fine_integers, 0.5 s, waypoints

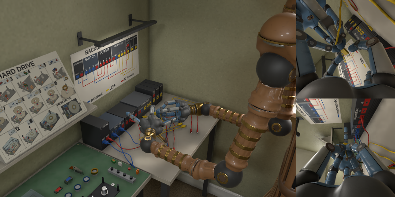R 662 -12 135, 75 67 1, -49 55 -68, 1, tips 0 -10 177, 11 1 178, 1 10 179, -9 -1 179. L 688 8 134, 43 -90 0, 0 0 -100, 30, tips 0 25 163, 142 1 161, 0 -25 163, -144 0 159. Base. Camera -11 1209 1011, 45 -74 -49, -85 -52 0
66246,-1163,13498,-10489,11594,-91,59,0,-973,17743,1111,59,17768,51,1046,17850,-936,-93,17867,68825,799,13414,-4478,19743,-19721,3000,0,2476,16268,14173,60,16105,40,-2484,16308,-14402,3,15944,0,0,0

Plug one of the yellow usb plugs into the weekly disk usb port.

67403,-5486,12976,-12024,11508,-2244,0,0,603,16748,-1265,-39,16192,-38,-1545,16060,1634,-16,16086,67052,5630,15078,-6554,20584,-19174,2993,0,2422,16296,14672,2,15667,39,-2482,16327,-14539,3,15858,1,-5,2
